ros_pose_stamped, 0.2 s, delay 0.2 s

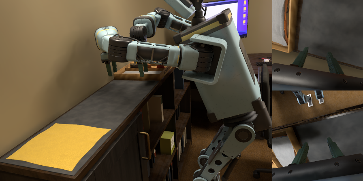R 362 103 81, 0 -12 -99, 0 99 -12, 55. L 548 105 80, 1 -12 -99, -1 99 -12, 54. Base. Camera -112 1304 429, 38 -86 -33, -92 -37 -10
right_pose: {position: {x: 0.3617, y: 0.1035, z: 0.0809}, orientation: {x: -0.002, y: 0.998, z: -0.062, w: 0.001}}
right_gripper: {position: 0.0546}
left_pose: {position: {x: 0.5475, y: 0.1049, z: 0.0795}, orientation: {x: -0.008, y: 0.998, z: -0.061, w: 0.003}}
left_gripper: {position: 0.0540}
base: {forward: 0.0000, left: 0.0000, turn_left: 0.000}

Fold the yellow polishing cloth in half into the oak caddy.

right_pose: {position: {x: 0.3617, y: 0.1328, z: 0.0754}, orientation: {x: -0.001, y: 1.000, z: -0.004, w: 0.003}}
left_pose: {position: {x: 0.5464, y: 0.1338, z: 0.0742}, orientation: {x: -0.007, y: 1.000, z: -0.005, w: 0.001}}
base: {forward: 0.0000, left: 0.0001, turn_left: 0.000}
